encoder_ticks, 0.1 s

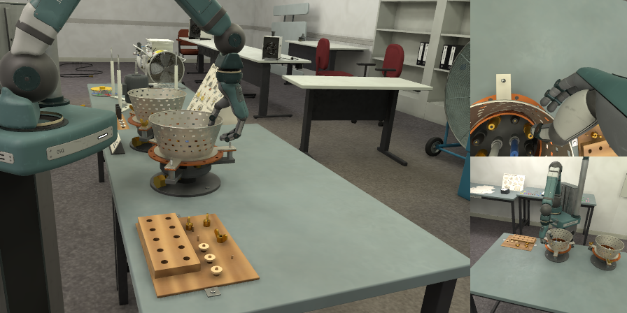R joints -43 22 112 45 44, 357 320 166, -59 3 -81, 81 -1 -59, 31, tips 15 24 125, 24 69 125, 7 70 125. Torso joints 640. Base. Camera 787 -664 459, -34 88 -32, 93 37 5
1563,2295,3320,2560,2552,31,15,24,125,24,69,125,7,70,125,640,0,0,2048

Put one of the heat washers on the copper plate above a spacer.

1564,2287,3315,2573,2550,30,15,24,125,23,69,125,7,70,126,640,0,0,2048
